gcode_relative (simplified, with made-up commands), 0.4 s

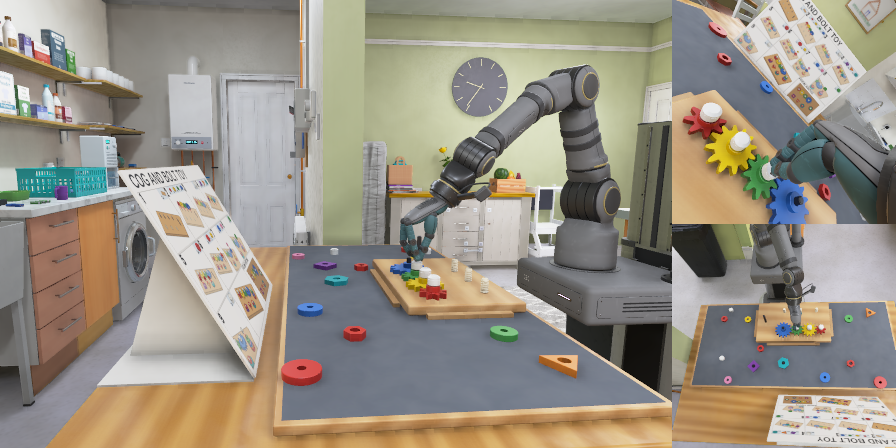R 513 158 82, 1 0 -100, 100 -1 1, 0, tips 12 35 105, 18 42 105, 3 41 104. Base. Camera 754 986 265, -10 -98 -14, -100 10 1

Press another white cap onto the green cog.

G91 G1 X-0.1 Y0.2 Z5.1
